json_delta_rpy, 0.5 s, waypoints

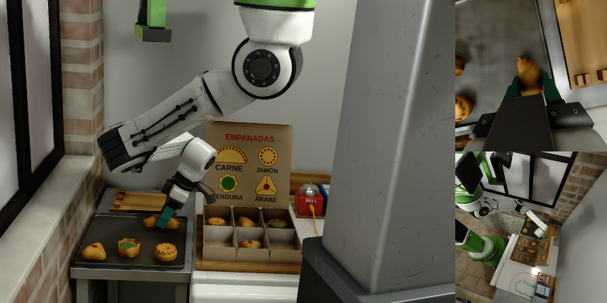R 777 82 24, 15 40 -90, 94 -34 1, 45. Base. Camera -514 373 696, 89 -32 -33, -32 -95 7

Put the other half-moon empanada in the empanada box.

{"arm": {"position": {"x": -0.2, "y": -0.8, "z": 17.0}, "rotation": {"roll": 0.0, "pitch": 0.4, "yaw": 0.0}, "grip": 0.44}, "base": {"forward": 0.0, "left": 0.3, "turn_left": 0.0}}
